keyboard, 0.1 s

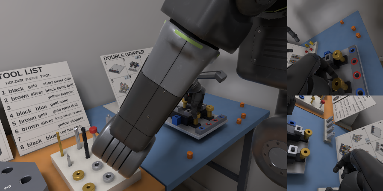R 189 274 915, 0 100 0, -97 0 -23, 21, tips 15 22 124, 15 73 125, 6 44 74, -10 40 66, -22 39 60. L 173 329 670, 0 100 2, -51 1 -86, 13, tips 16 -28 123, 15 -66 125, 7 -45 70, -10 -42 62, -21 -40 56. Base. Camera 425, -2 36 93, 100 4 0

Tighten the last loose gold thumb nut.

R> x1 L> x13 thumb -4 0 0 index 0 2 -1
